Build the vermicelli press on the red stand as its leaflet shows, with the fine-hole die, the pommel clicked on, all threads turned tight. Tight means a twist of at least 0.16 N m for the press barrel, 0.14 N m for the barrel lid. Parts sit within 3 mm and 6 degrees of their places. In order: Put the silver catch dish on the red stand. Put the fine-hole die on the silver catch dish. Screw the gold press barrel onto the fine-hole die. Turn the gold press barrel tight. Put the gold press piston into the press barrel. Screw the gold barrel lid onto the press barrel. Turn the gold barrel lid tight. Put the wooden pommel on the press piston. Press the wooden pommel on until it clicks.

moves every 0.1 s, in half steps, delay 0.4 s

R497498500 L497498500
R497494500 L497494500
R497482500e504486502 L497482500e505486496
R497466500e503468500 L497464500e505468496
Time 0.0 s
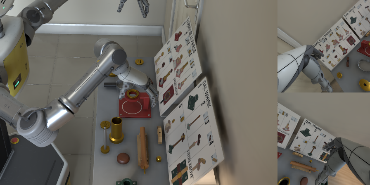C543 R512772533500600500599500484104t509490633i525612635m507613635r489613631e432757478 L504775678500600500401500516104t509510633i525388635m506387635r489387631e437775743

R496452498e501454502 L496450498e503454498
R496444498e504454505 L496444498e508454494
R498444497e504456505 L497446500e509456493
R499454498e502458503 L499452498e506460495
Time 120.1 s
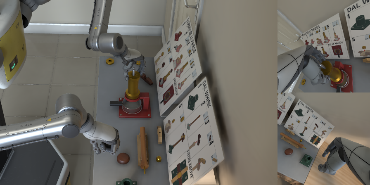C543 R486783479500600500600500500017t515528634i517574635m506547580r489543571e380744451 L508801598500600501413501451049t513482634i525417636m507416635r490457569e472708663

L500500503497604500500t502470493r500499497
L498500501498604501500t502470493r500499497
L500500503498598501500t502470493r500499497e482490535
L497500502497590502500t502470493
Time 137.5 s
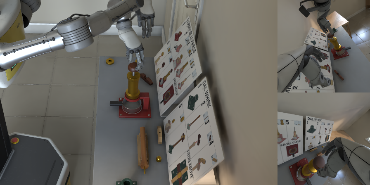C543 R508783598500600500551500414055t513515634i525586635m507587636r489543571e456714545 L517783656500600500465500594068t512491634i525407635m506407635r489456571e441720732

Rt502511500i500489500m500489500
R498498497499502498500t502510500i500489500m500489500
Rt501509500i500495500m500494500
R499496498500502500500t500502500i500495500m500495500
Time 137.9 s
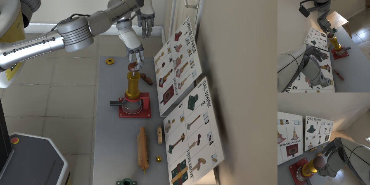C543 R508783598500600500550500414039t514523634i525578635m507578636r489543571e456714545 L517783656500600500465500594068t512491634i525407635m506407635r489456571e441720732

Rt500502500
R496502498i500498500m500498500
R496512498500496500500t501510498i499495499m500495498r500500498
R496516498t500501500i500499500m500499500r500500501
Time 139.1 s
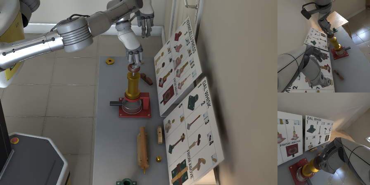C543 R508785598502600500550499414014t516535633i526568635m507563633r489544569e456715545 L516783656500600500465500594068t512491634i525407635m506407635r489456571e441720732

R498524497t500506499i499495499m500503501r500501498
R498514497t498495501i500505501m500512502r500500502
R499504496t497482501i500516501m500523502r500499506
R498494497t496478501i501520500m500523501r500499506
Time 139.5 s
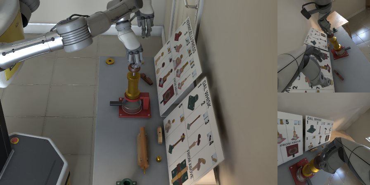C543 R508785598502600500550499414014t516535633i526569635m507562633r489544565e456715545 L516783656500600500465500594068t512491634i525407635m506407635r489456571e441720732

R496490498t496477500i500518500m500517500r500500505
Rt498489500i500507500m500507500
Rt500497500i499502500r500500501
Rt500501500
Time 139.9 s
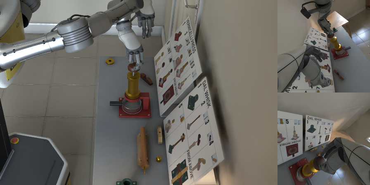C543 R509785598500600500551500414043t514522634i526582636m507582636r489543569e456715545 L517784656500600500465500594068t512491634i525407635m506407635r489456571e441720732

hold
Rt500501500
hold
hold
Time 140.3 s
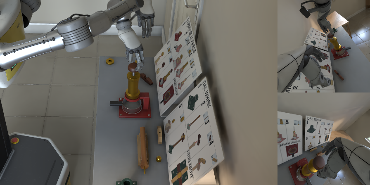C543 R508784598500600500551499414061t512512634i525589636m507589635r489544571e456714545 L516783656500600500465500594068t512491634i525407635m506407635r489456571e441720732

R496504498
R498516497
R499526498
R499528498
R498520497
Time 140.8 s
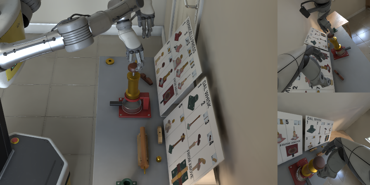C543 R508784598500600499551499414060t512513634i525589635m507589635r489544571e456715545 L517783656500600500465500594068t512491634i525407635m506407635r489456571e441720732

R496508498
hold
hold
hold
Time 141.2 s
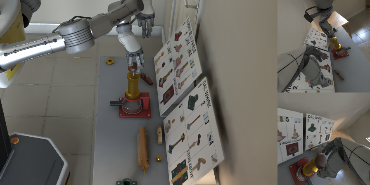C543 R509789598500600499551499414060t512513634i525589635m507589635r489544571e457717545 L517783656500600500465500594068t512491634i525407635m506407635r489456571e441720732

Rt501503500i500497500m500496500
Rt501505500i500495500m500495500
Rm500495500
Rt501504500i500495500m500495500
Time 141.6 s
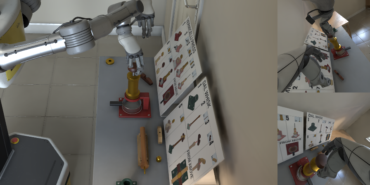C543 R508790598500600499551499414060t512513634i525589635m507589635r489544571e457717545 L516783656500600500465500594068t512491634i525407635m506407635r489456571e441720732

Rt501504500i500495500m500495500
Ri500495500m500495500
Rt500499500i500495500m500495500
Rt500505499i500498499m500498499
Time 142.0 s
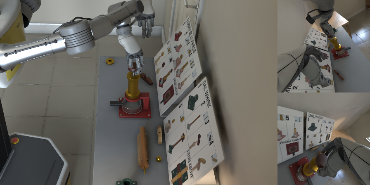C543 R508790598500600499551499414050t513517634i525584635m507584636r489544571e457717545 L517783656500600500465500594068t512491634i525407635m506407635r489456571e441720732

Rt501516498i500494499m500494498r500500497
Rt502526495i499491498m500491497
R496492498t502527494i499488498m500489496r500500497
R498482497t502526494i498486497m499487496r500500497
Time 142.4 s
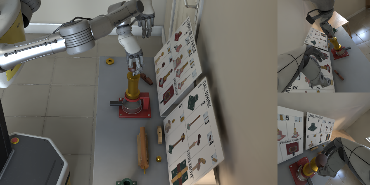C543 R508790598500600499551499414046t513517634i525580636m507579636r489544571e457717545 L517783656500600500465500594068t512491634i525407635m506407635r489456571e441720732

R498476497501500502500t502526494m499486496r500500497
R498476497t502526494r500500497
R498480497t502526494m500487496r500501497
Rt502526493r500501497
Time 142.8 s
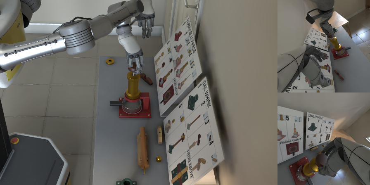C543 R508789598500600500551499414043t514521634i526580635m507580635r489544568e457717545 L517783656500600500465500594068t512491634i525407635m506407635r489456571e441720732

R497494500t502526493r500501497
Rt502526493r500501497
Rt502526494
R496502498t502526494r500501499
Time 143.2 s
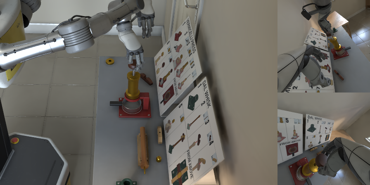C543 R508785598499600500551500414043t514520634i525580635m507579635r489544564e456715545 L517783656500600500465500594068t512491634i525407635m506407635r489456571e441720732

R496512498t502526494r500501499
R498518497t502526494
R498516497t502526494
R496510498t501526494
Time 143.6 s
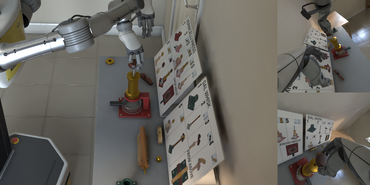C543 R508785598500600500551500414043t514520634i525580635m507579635r489546561e456715545 L517783656500600500465500594068t512491634i525407635m506407635r489456571e441720732

Rt501526494
R496498498t501526494
Rt501526494
Rt501526494
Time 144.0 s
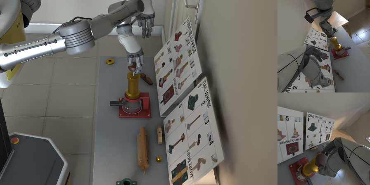C543 R508789598500600500551500414043t514520634i525580635m507579635r489546560e457717545 L517783656500600500465500594068t512491634i525407635m506407635r489456571e441720732

R499498498t500513498i500493499m500494498
Rt500501500i500499500m500499500
Rt500499500i500501500m500501500
R496496498502502499500
R496486498i500501500m500501500
R496466498t500500499i500501500m500501500
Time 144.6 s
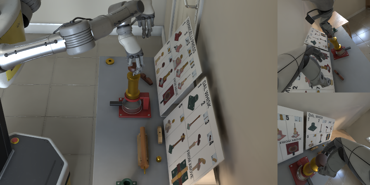C543 R509790598500600500551500414044t513519634i526580635m507579635r489546560e457718545 L517783656500600500465500594068t512491634i525407635m506407635r489456571e441720732

R496446488t499496500i500505500m500505500r500500501
R493432472t499493500i500509500m500509500r500498505
R488436449t498491500i500511500m500511500r500499506
R483456420t498491500i500511500m500511500r500499506
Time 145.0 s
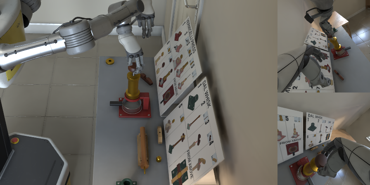C543 R508785598500600501550500413047t513518634i526582635m507581636r489546560e457716545 L517783656500600500465500594068t512491634i525407635m506407635r489456571e441720732

R480474404t499491500i500509500m500509500r500499506
R481480401i500505500m500506500r500499505
R482480415
R485484436t500499500
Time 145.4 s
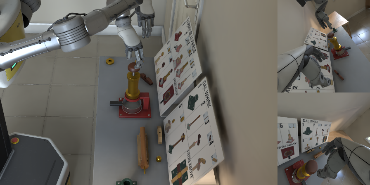C543 R507775588500600501550500413068t512509634i526593635m507593636r489545566e452709535 L516783656500600500465500594068t512491634i525407635m506407635r489456571e441720732

R490490462
R495496484
hold
hold
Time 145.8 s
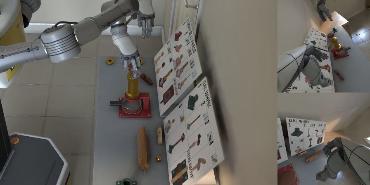C543 R503771570501600501550501413079t511503634i526598635m507598636r489544571e447706518 L516783656500600500465500594068t512491634i525407635m506407635r489456571e441720732

hold
hold
hold
R495498497
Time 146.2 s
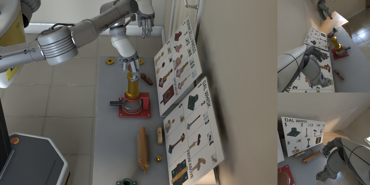C543 R503771568500600501550500413079t511503634i526598635m507598636r489544571e446706517 L517783656500600500465500594068t512491634i525407635m506407635r489456571e441720732

hold
hold
hold
hold
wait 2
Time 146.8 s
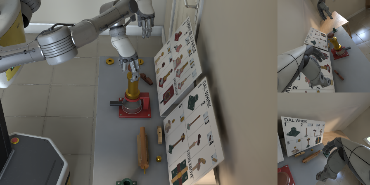C543 R503771568500600500550500413079t511503634i526598635m507598636r489544571e446705517 L517783656500600500465500594068t512491634i525407635m506407635r489456571e441720732

hold
hold
hold
hold
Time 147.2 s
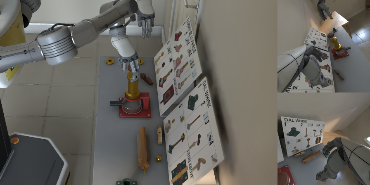C543 R503771568500600501550500413079t511503634i526598635m507598636r489544571e446705517 L517783656500600500465500594068t512491634i525407635m506407635r489456571e441720732

hold
hold
hold
hold
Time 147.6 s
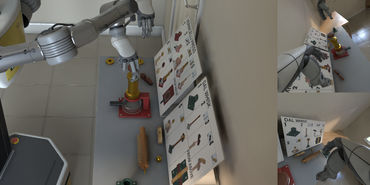C543 R503771568500600501550500413079t511503634i526598635m507598636r489544571e446705517 L517783656500600500465500594068t512491634i525407635m506407635r489456571e441720732

done
